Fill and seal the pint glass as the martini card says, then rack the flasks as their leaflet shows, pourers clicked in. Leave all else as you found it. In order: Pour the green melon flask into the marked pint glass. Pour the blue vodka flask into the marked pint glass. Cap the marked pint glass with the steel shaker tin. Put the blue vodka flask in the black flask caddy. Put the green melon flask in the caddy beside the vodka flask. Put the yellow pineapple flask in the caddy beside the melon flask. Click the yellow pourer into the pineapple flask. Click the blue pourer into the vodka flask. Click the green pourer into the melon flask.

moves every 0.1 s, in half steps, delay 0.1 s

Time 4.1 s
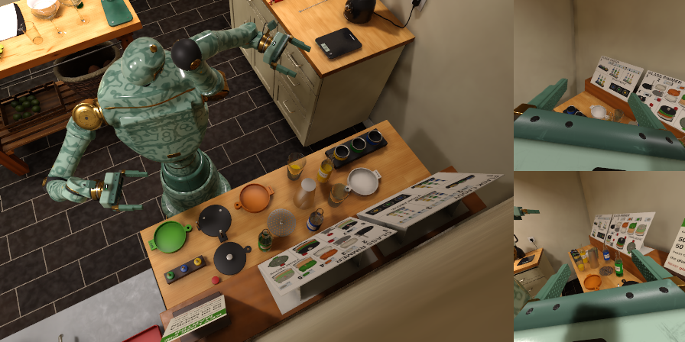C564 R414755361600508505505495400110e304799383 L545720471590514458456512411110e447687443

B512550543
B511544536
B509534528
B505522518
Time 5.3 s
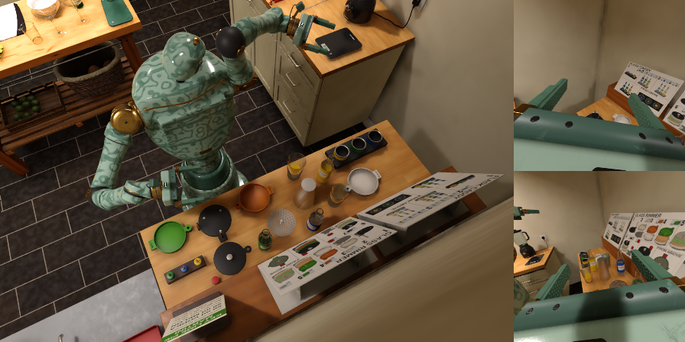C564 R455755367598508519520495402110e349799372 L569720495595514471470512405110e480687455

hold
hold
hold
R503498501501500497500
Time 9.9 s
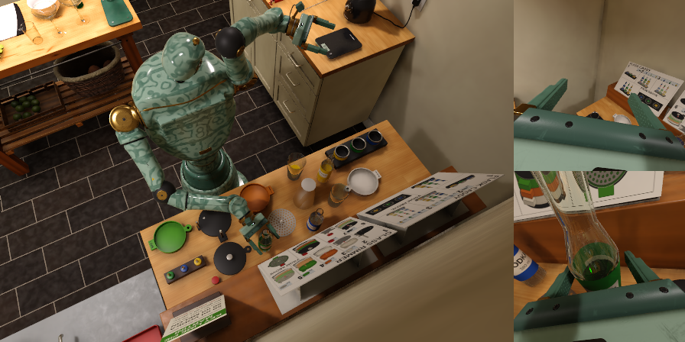C564 R515837332565534432428500431087e409805378 L569720495595514471470512405110e480687455

R499500503500500500460
R498500501500500500460
R500500500500500500460
R500500500500500500490
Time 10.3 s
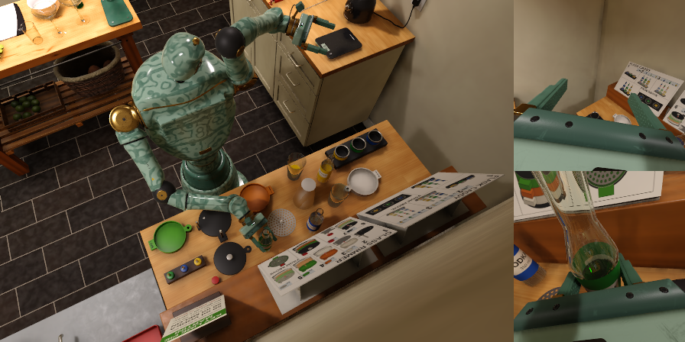C564 R515837333565534432428500431057e409805378 L569720495595514471470512405110e480687455

R500498500500500500490
R500490500500500500490
R500478500
R500458500
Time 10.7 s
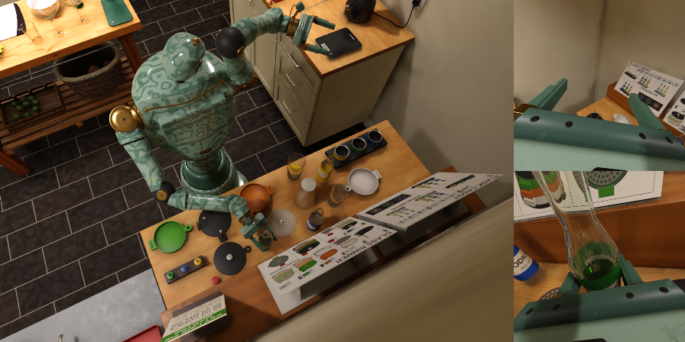C564 R515836333565535432428500431057e409805378 L569721495595514471470512405110e480687455

R501446502
R501452502
R500466500
R500484500
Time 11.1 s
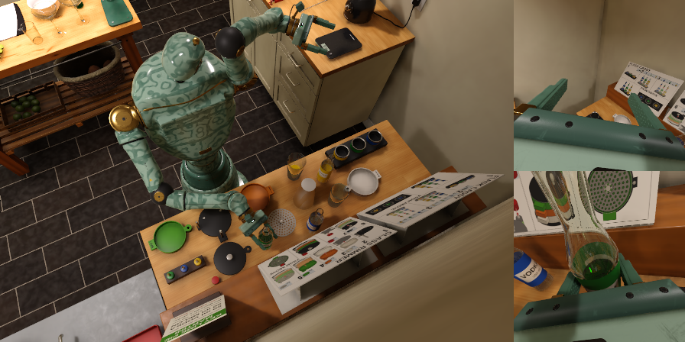C564 R515827333565535432428500431057e408802375 L569720495595514471470512405110e480687455

hold
hold
R489490500500496500500
R476482499500490500500
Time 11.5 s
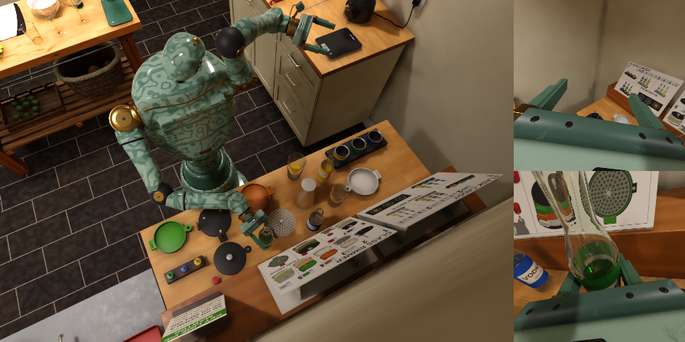C564 R515825333565534432428500431057e408802375 L569720495595514471470512405110e480687455

R457470496499482498500
R441458494499476498500
R430452494500472500500
R426448494499470498500
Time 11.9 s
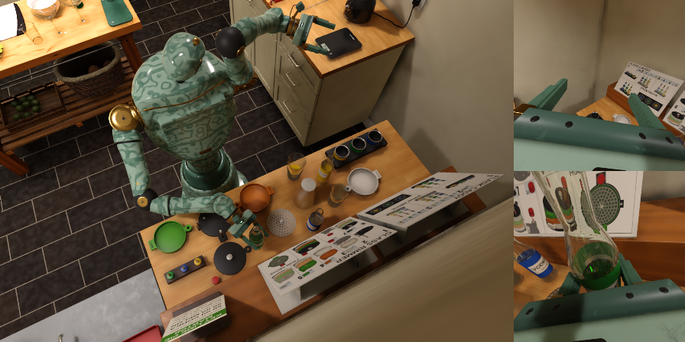C564 R505819332574534442438500421057e394799368 L569720495595514471470512405110e480687455

R427448496499470498500
R433452496500472500500
R451464497500480500500
R469478498499486498500
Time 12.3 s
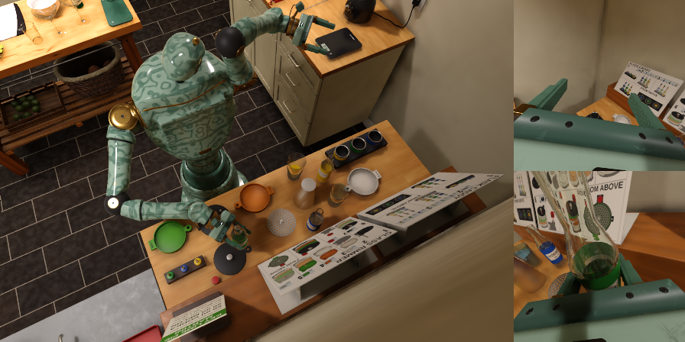C564 R491810332584534457455500411057e373786360 L569720495595513471470512405110e480687455

R485488500
hold
hold
hold
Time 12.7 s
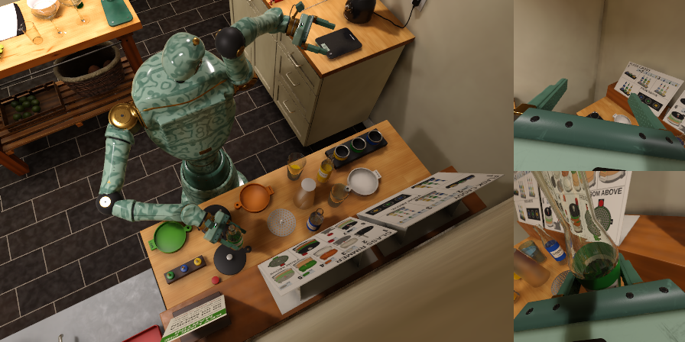C564 R487808331586534463460500408057e368782359 L569720495595514471470512405110e480687455

hold
L501498502502500499500
L503496501506498498500
L503494501508498499500
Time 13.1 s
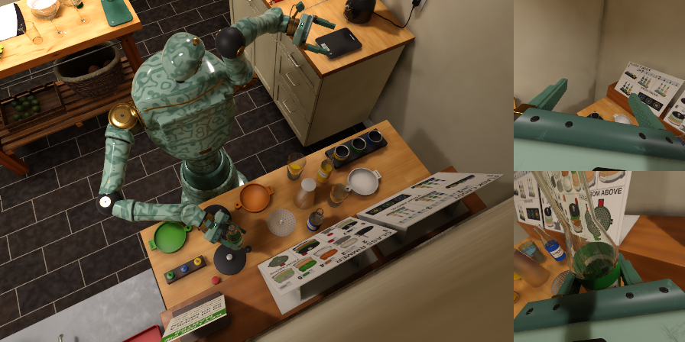C564 R487808331586534462460500408057e368782359 L569720495595514471470512406110e480687455

L504492500512498497500e512510478
L506488500516496496500e518514471
L509486496519496494500e519518464
L511482495523496493500e521522461
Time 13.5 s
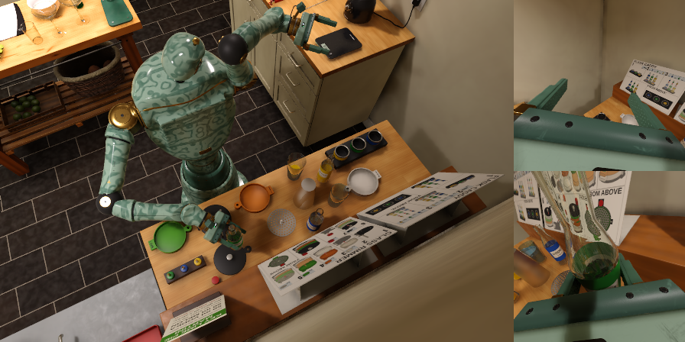C564 R487808331586534462460500408057e368782359 L571718495596514475473523407110e482689450

L510482494527496493500e522528458
L512478488531496491500e524532453
L515476483535496490500e526538448
L516474476538498488500e527546445
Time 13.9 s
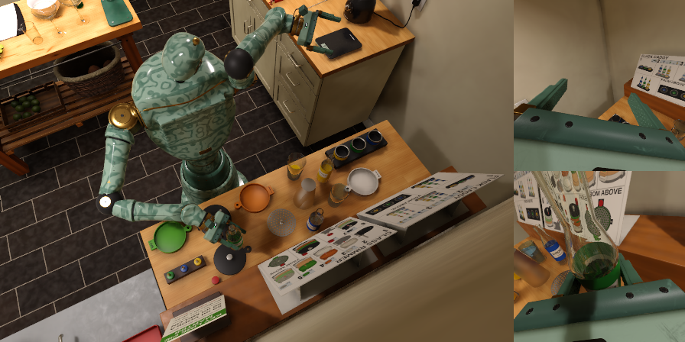C564 R487808331586534462460500408057e368782359 L573714492597513481477545414110e487695440

L515472470542500487500e529554445
L517472463547500487500e529562445
L519474453550502485500e528568443
L519476442552504485500e527576445
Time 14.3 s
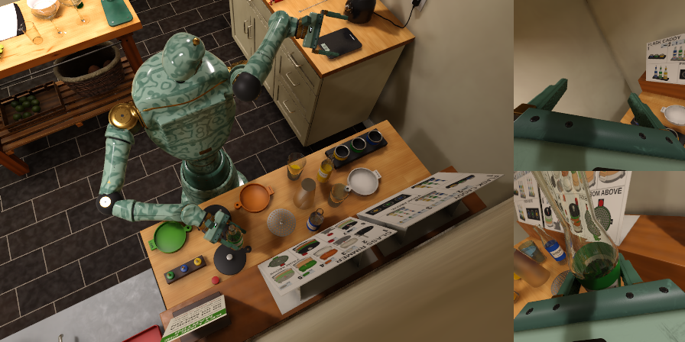C564 R487808331586534462460500408057e368782359 L577708484598509485483573434110e493707428

L518480430557506485500e525588446
L518486419558508484500e523596451
L517494406561512485500e518602456
L517504395564514486500e518608464
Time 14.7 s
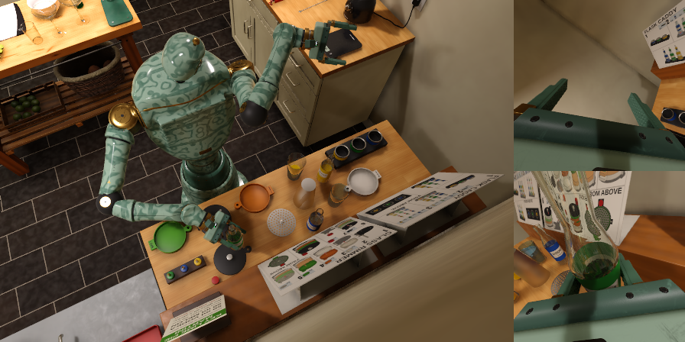C564 R487808331586534462460500408057e368782359 L581705470599505484490593466110e498726416

L515518385567518485500e514616472
L513536375567522485500e508620482
L510554368568524487500e501622491
L503572362572528490500e498628501
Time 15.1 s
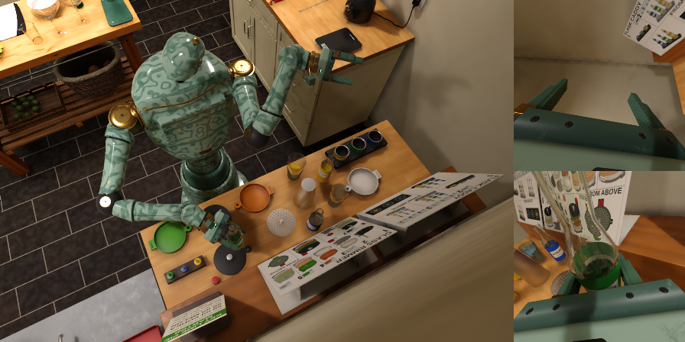C564 R487808331586534462460500408057e368782359 L584711441596505473501597523110e501751410

L495592363570532490500e494626511
L487614366570536492500e488626522
L478634370571538494500e482624534
L466650373571542494500e475618545
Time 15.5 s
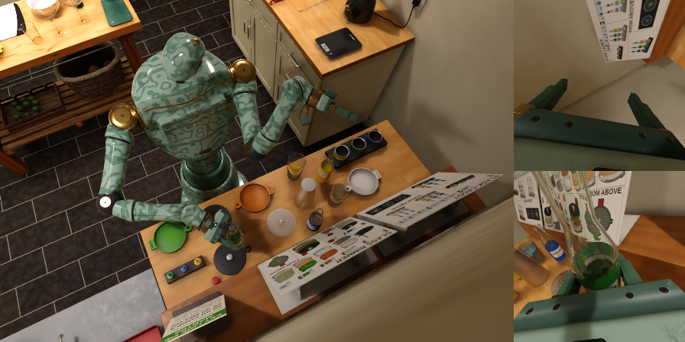C564 R487808331586534462460500408057e368782359 L582733410588518457518571568110e500780412

L445662369579552491500e475614554
L413654350591568479500e484598559
L389612343595578462500e500566548
L377564352589578450500e518530527
